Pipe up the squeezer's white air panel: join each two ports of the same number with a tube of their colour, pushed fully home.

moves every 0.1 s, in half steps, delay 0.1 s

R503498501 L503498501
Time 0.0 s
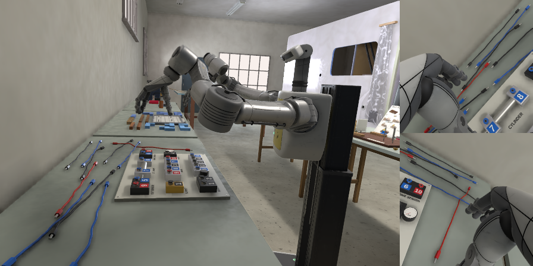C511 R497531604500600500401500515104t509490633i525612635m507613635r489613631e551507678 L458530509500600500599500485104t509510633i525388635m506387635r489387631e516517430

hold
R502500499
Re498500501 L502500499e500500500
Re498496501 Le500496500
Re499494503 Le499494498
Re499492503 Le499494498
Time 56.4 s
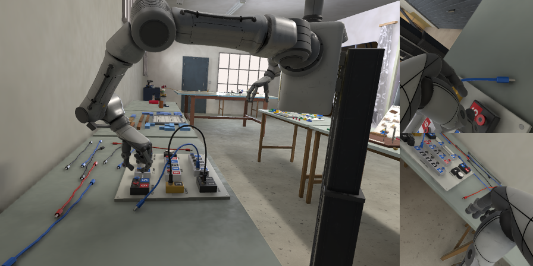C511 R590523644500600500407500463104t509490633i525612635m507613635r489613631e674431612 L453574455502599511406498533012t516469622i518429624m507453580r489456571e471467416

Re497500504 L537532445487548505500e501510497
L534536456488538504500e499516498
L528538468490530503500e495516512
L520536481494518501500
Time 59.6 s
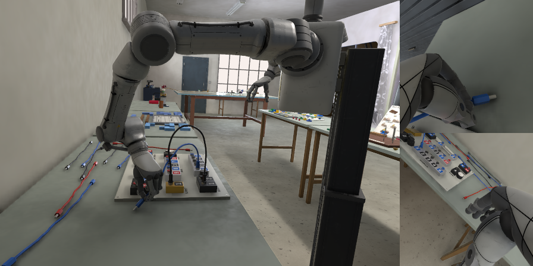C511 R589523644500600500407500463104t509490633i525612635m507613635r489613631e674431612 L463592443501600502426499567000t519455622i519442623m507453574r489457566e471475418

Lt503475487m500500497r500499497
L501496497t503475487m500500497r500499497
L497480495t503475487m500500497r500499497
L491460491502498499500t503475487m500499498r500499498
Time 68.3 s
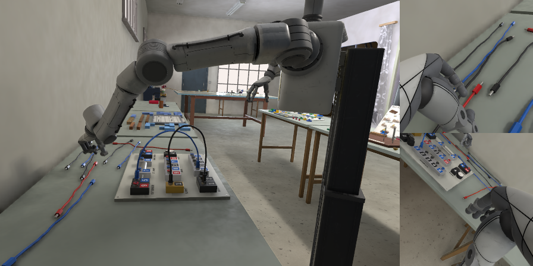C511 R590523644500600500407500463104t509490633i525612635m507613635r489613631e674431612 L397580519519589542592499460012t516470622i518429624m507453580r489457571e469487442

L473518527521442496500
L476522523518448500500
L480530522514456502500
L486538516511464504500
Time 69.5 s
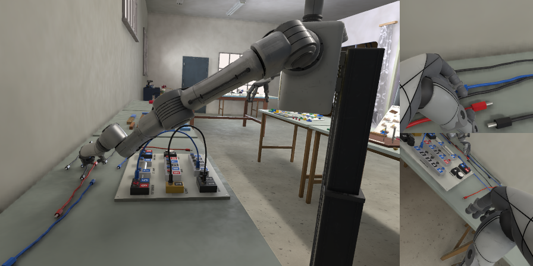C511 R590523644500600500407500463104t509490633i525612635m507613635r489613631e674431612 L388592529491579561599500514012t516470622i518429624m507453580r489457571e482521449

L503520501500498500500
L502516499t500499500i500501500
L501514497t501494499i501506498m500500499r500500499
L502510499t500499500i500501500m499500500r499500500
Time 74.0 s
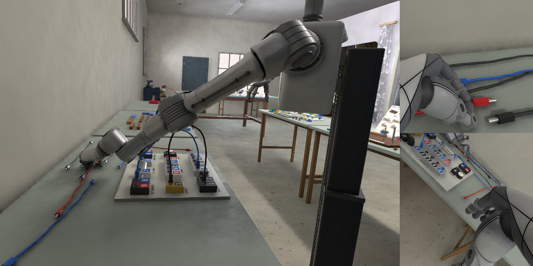C511 R590523644500600500407500463104t509490633i525612635m507613635r489613631e674431612 L388597529491579560599500515000t518458623i519441624m507451568r489454560e485524456

L511448495487524500500t503477488i505524484e453426456
L521454494480536501500t503474487i506526483
L527466491476546501500t503474487
L529476492471550501500t503474487
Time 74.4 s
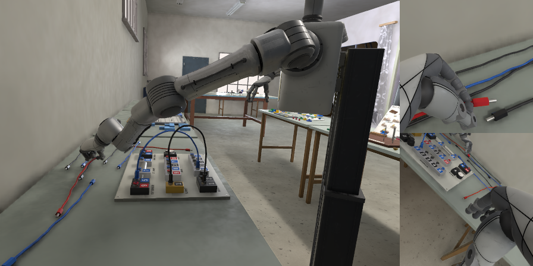C511 R590523644500600500407500463104t509490633i525612635m507613635r489613631e674431612 L391588529501586552600502494000t518458623i519441625m507451567r489454560e476512447

L534478492469552505500t503474486i506525482
L538474487465550511500t503474486
L555456481461540515500t503474486
L571436477458530519500t503474486e480388479
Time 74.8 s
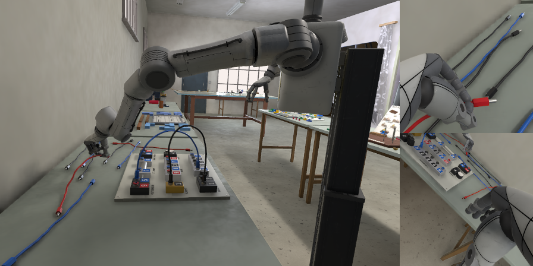C511 R589523644500600500407500463104t509490633i525612635m507613635r489613631e674431612 L399584526510596527591502459000t518458623i519442625m507451567r489454560e470491448

L581420475459518521500t503474486
L583414474462506522500t503474486
L580412477463496521500t503474486
L576412477464490518500t503474486
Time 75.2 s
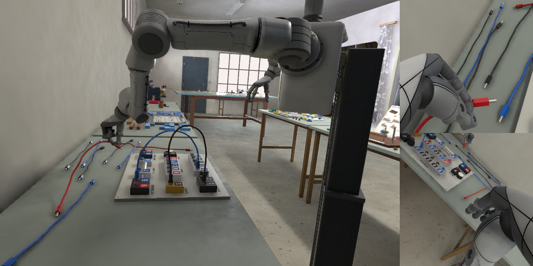C511 R590523644500600500407500463104t509490633i525612635m507613635r489613631e674431612 L414567520495600499587504450000t518458623i519442625m507451567r489454560e467469441

L573410476464486518500t503474486e509410527
L572410475466482517500t503474486e512420532
L571410473467478514500t503474486e516420546
L571408476467476514500t503474487e522418561
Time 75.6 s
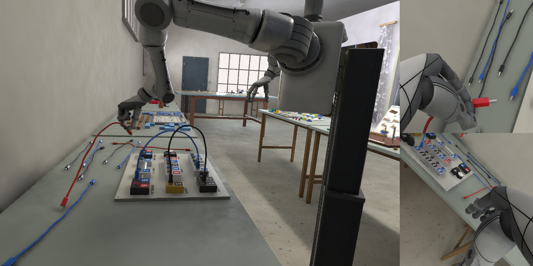C511 R589523644500600500407500463104t509490633i525612635m507613635r489613631e674431612 L429548514483595474591506460000t518458623i519442624m507451567r489454560e469450444

L569408476466474513500t503474487e526422565
L569408476465472511500t503474487e530426568
L571410476467472510500t503474486e534432568
L571412473466470508500t503474487e539434568
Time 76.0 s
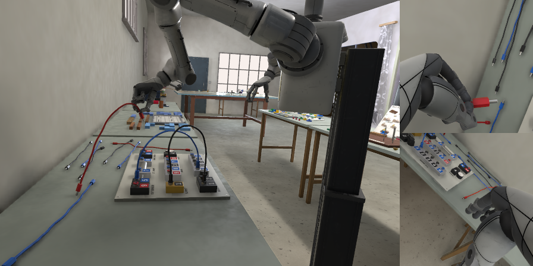C511 R590523644500600500407500463104t509490633i525612635m507613635r489613631e674431612 L444529508481585451597507476000t518458623i519442624m507451567r489454560e474433455

L573416472463468507500t503474487e549434579
L577422470463468507500t503474487e550442582
L585438468460466505500t503474487e550458585
L588462467461464502500t503474487e562464601
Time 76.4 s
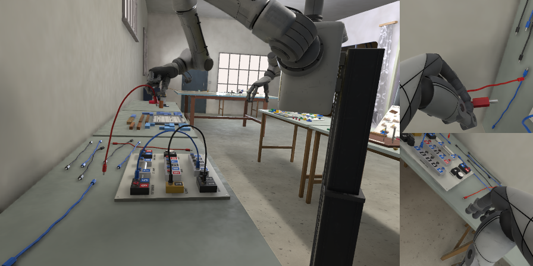C511 R590523644500600500407500463104t509490633i525612635m507613635r489613631e674431612 L460512501490569428599510496000t518458623i519442624m507451567r489454560e483419469

L573518472470472502500t503474487e551496606
L554568477480482501500t503474487e518544589
L529600486491492500500t503474487
L509612491500500500500t503474487
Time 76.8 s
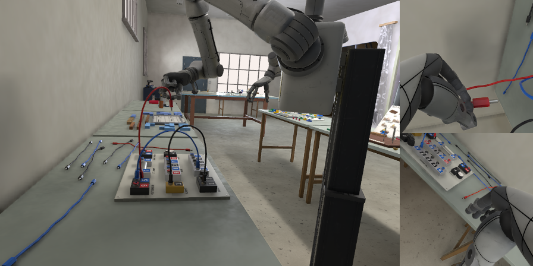C511 R590523644500600500407500463104t509490633i525612635m507613635r489613631e674431612 L474518496503554416599512511000t518458623i519442624m507451567r489454560e492418487

L504614494505504502500t503474487
L504612496507506501500t503474487
L505606497507506501500t503474487e474596515
L504600498507504501500t503474487
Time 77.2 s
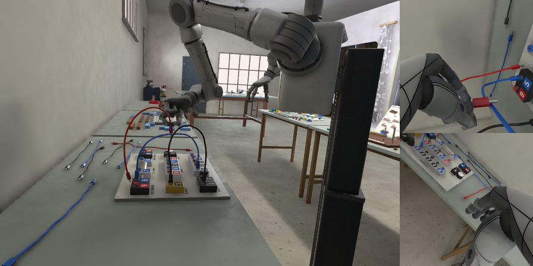C511 R589523644500600500407500463104t509490633i525612635m507613635r489613631e674431612 L474543495501556417599512509000t518458623i519442624m507451567r489454560e487437496

L503592496507504501500t503474487
L500580496t503474487
L500566496504504500500t503474487
L503554496t503474487e490560494
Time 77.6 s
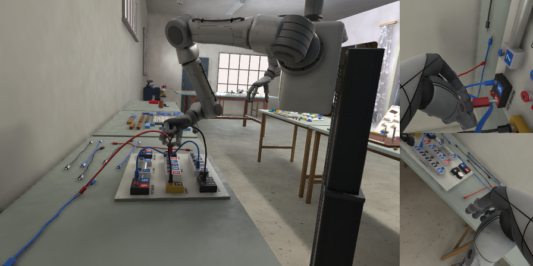C511 R589523644500600500407500463104t509490633i525612635m507613635r489613631e674431612 L475562495499559419599512507000t518458623i519442624m507451567r489454560e484455498

L503540496t503474487e490550489
Re496502504 L501528497t502479490i504521487e492540488
L501514497t501485493i503516491m500500499r500499499e493522490
L501504497t501487495i502513493
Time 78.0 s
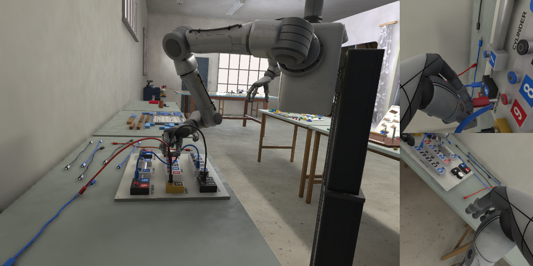C511 R590522644500600500407500463104t509490633i525612635m507613635r489613631e674431611 L475570495498559420599512507000t518458623i520442624m507451567r489454560e482466496

Lt501487495
Lt501487495m500500501
Lt502487494r500500501
Lt502487494
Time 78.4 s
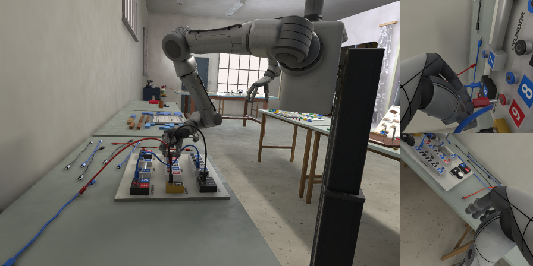C511 R590523644500600500407500463104t509490633i525612635m507613635r489613631e674431612 L475571495498560420599512506000t518458623i519443624m507451567r489453559e481467495

L501500497496500502500t502487494
L501502497490500507500t501486495
L502506499487500509500t501486495
L502506499487500509500t501486495
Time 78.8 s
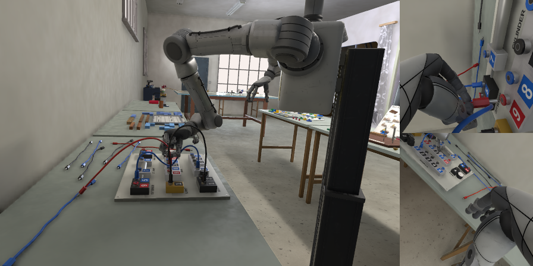C511 R590523644500600500407500463104t509490633i525612635m507613635r489613631e674431612 L475571495496556417599515506000t518458623i520443624m507451568r489453560e482469497

L502506499490500507500t501487494
L503506496495500503500t501487494
L503506496t501486494
L501506497t501486495
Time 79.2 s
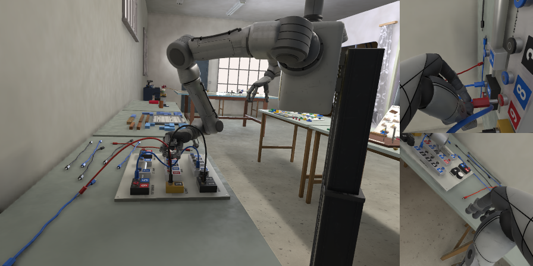C511 R590523644500600500407500463104t509490633i525612635m507613635r489613631e674430612 L475573495495550414598519505000t518458623i520443624m507451568r489453560e485473501

L501506497t501486495
L501506497t501486494
L501504497t501486494
L501502497t501486494
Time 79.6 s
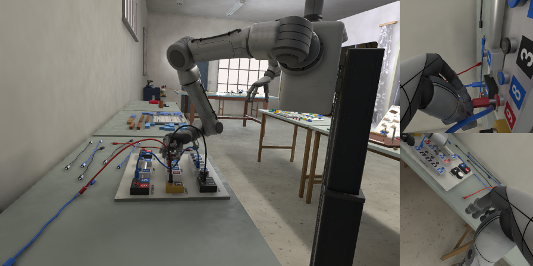C511 R590523644500600500407500463104t509490633i525612635m507613635r489613631e674430612 L475574495495550414598519505000t518458623i520442625m507451568r489453560e485475501

Lt501486494
Lt501486494
Lt501486494
L501502497t501486494
L501508497t501486494
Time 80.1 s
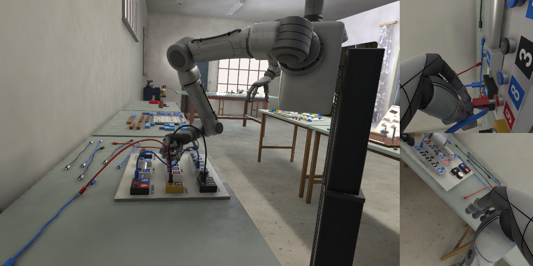C511 R590523644500600500407500463104t509490633i525612635m507613635r489613631e674430612 L475574495495550414598519505000t518458623i520442625m507451568r489453560e485475501

L501512497t502486494i503514492
L503514496t502485494
L501514497t502485494
L501516497t502483492i503516490
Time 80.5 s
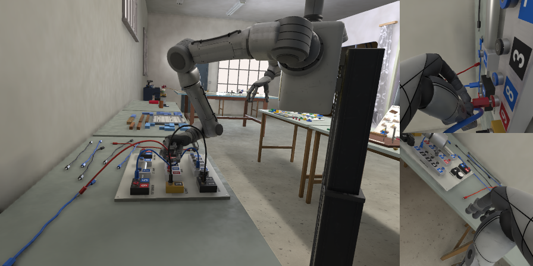C511 R590523644500600500407500463104t509490633i525612635m507613635r489613631e674430612 L475576495495550414598519505000t518459623i519443624m507451568r489453560e485477501

L501514497t502480491i504518488
L501512497t503478490i505520487
Lt503476488i504522485
Lt503474487i505524483
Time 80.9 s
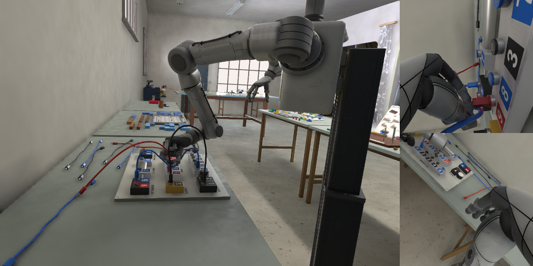C511 R590523644500600500407500463104t509490633i525612635m507613635r489613631e674430612 L475577495494550414598519505000t518458622i520443624m507451568r489453560e486478501

Lt503474487
L501510497t503474487
L501502497t503474487
L499496498t503476488i505522485r500501500
Lt501487494i502511492m500502503r500502504
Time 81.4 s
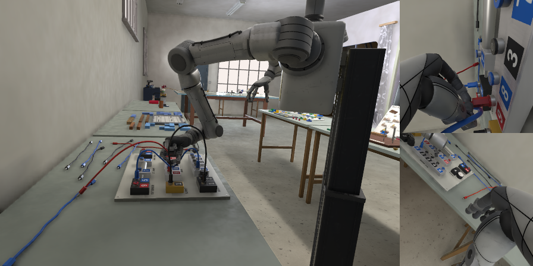C511 R590523644500600500407500463104t509490633i525612635m507613635r489613631e674431612 L475577495495550414598519505000t518458622i520443624m507451568r489453560e485478501

Lt499503498i499495498m500502508r500503507
L504496498t498511500i498486500r500501506
Lt498512501i498485501m500500505r500501506
Lt498511501m500500502r500501505
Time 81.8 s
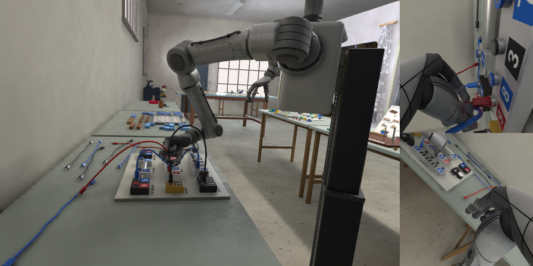C511 R589523644500600500407500463104t509490633i525612635m507613635r489613631e674431612 L475577495495550414598519505000t518462621i519438622m507453574r489456566e485478501

Lt499507500i500497500m499500505
hold
L500494504i500501500
L499482521501502502500
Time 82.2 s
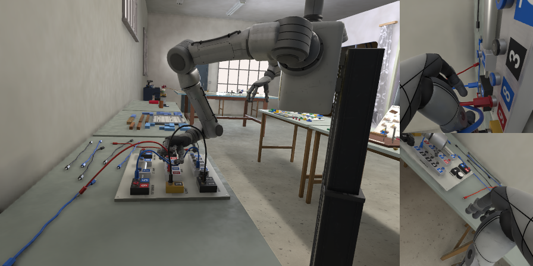C511 R590523644500600500407500463104t509490633i525612635m507613635r489613631e674431612 L475577495495550414598519505016t516473622i518428624m506453579r489457571e485478501

L495464538503508501500t500499500
L487444549507518501500t500498500
L473424554512528501500e504420507
L457408553518540500500t500498500e498394492
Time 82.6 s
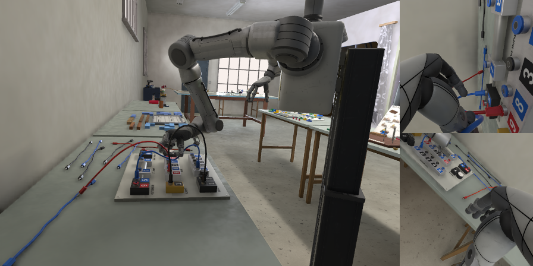C511 R590523644500600500407500463104t509490633i525612635m507613635r489613631e674431612 L473570503488553416598519499015t516472622i518429624m506453580r489457571e486471503

L444398549521550498500t500498500e478390453
L434392538524556495500e464392415
L429392527525560492500e459396384
L426394522523562488500t500499500e451420341
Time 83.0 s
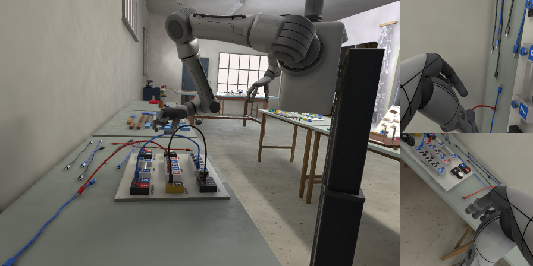C511 R590523644500600500407500463104t509490633i525612635m507613635r489613631e674431612 L460549516463564433593520468013t516470622i518429624m506453580r489457571e482448494

L424398518520564486500e446456296
L420404509517564485500e460484283
L419416499512566485500e487484305
L421430490507566487500e506486334
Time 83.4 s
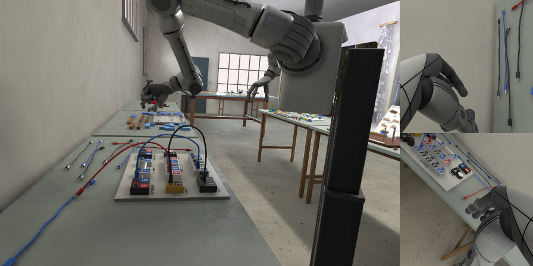C511 R590523644500600500407500463104t509490633i525612635m507613635r489613631e674431612 L444528522447577465571518432012t516469622i518429624m506453580r489457571e473436455

L427448483500566491500e513506357
L428468473495566494500
L432486463493566499500
L437506451489564505500
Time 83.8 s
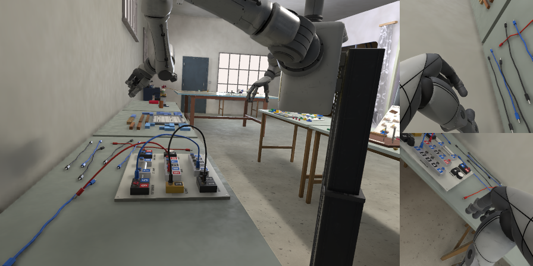C511 R590523644500600500407500463104t509490633i525612635m507613635r489613631e674431612 L428516521442581492532513406012t516469622i518429624m506453580r489457571e475434425

L443530437488562511500
L451550426487560518500
L457566419488558524500
L462576412487558527500
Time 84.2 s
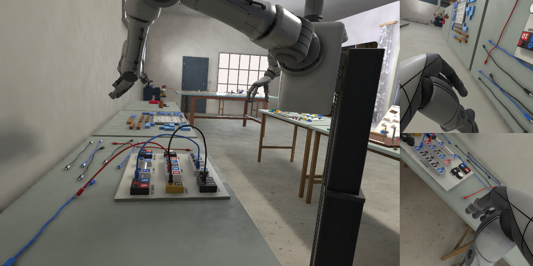C511 R589523644500600500407500463104t509490633i525612635m507613635r489613631e674431612 L415521511436576512485504401012t516469622i518429624m506453580r489457571e477444410

L467578409487558527500
L473578411488560524500
L477576415487560522500
L482572420487560522500
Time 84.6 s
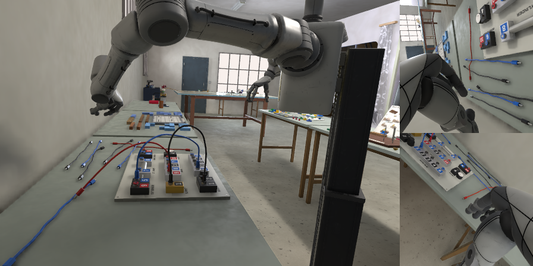C511 R589522644500600500407500463104t509490633i525612635m507613635r489613631e674431612 L408536494433565535445488417012t516469622i518429624m506453580r489457571e479467397

L487572421483562520500
L494570422480562519500
L501566426478560518500
L506566428474560515500
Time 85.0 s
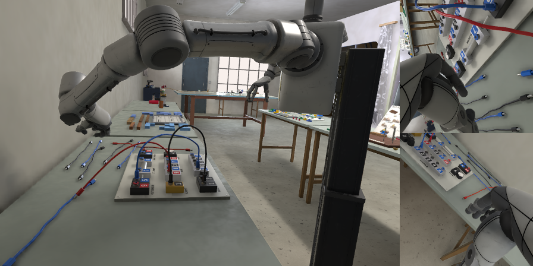C511 R589523644500600500407500463104t509490633i525612635m507613635r489613631e674431612 L405552478444560557418469453012t516469622i518429624m506453580r489457571e479479398

L510564430471560514500
L510562436471558514500
L511560443473554514500
L511556452474548511500
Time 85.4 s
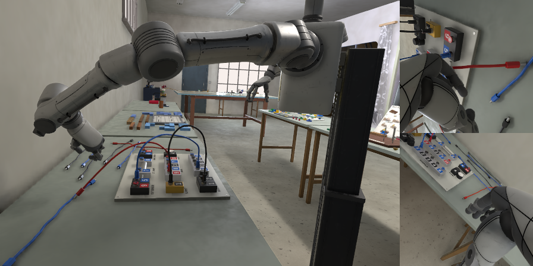C511 R589522644500600500407500463104t509490633i525612635m507613635r489613631e674431612 L407566463465566566411454499012t516469622i518429624m506453580r489457571e476485406

L511554463478540509500
L508554476482532509500
L506550486486524507500
L505538497489514505500
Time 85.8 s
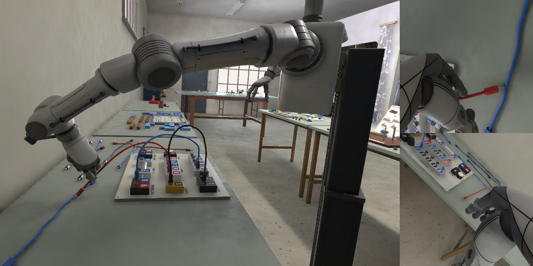C511 R589523644500600500407500463104t509490633i525612635m507613635r489613631e674431612 L410579454481574565420450533012t516469622i518429624m506453580r489457571e474490413

L504524504495506503500
L504510503
L503502501
hold
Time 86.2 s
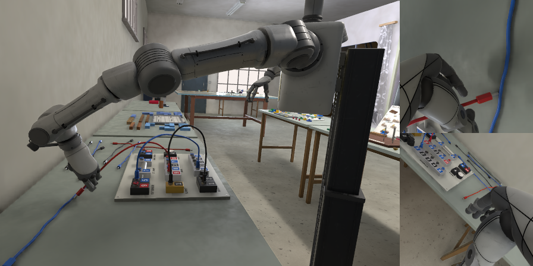C511 R589523644500600500407500463104t509490633i525612635m507613635r489613631e674431612 L411586454483576562423450540012t516469622i518429624m506453580r489457571e474494417

hold
L501502497496496500500
L499508498492494502500
L499510503492494502500
L501510506494496501500t500498500i500502500
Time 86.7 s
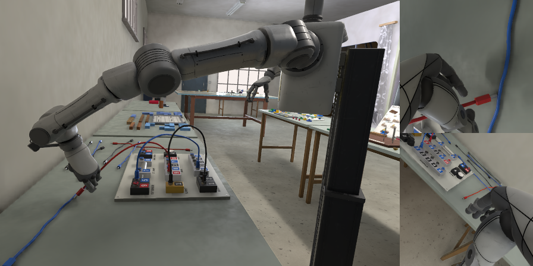C511 R589523644500600500407500463104t509490633i525612635m507613635r489613631e674431612 L410587454482578560423451540012t516469622i518429624m506453580r489457571e474494417

L504508507i500503499
L504508507t501490497i502510496m500500498r500500498
L504504503500498500500t500498500i500503500m500499500r501500500
Lt500494498i501506498m500499499r500500499
